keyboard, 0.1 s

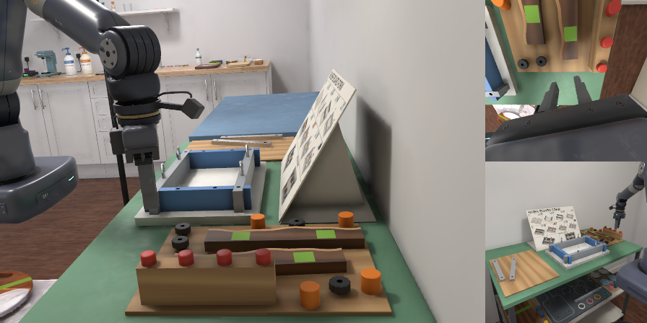R -162 240 653, 0 100 1, 19 1 -98, 33. Base. Camera 379, -2 28 96, 100 7 0

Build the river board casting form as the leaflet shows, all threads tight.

> d1 r1 s21 e4
